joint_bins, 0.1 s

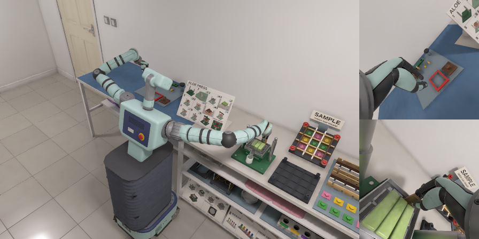R joints 54 103 -51 70 130 -53 -3, 535 -626 131, 3 -2 -100, 100 -5 3, 4, tips 12 31 105, 20 47 105, 6 48 105. L joints 102 115 -60 112 131 -89 48, 454 398 314, 0 0 -100, -100 9 0, 1, tips 13 -29 104, 13 -49 105, 6 -37 62. Torso joints 159. Base. Camera -814 -938 1240, 63 48 -61, 62 -78 3

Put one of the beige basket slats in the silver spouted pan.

128 128 128 128 128 128 128 19 128 128 128 128 128 128 128 128 128 128 128 128 128 128 128 128 3 128 128 128 128 128 128 128 128 128 128 128 128 128
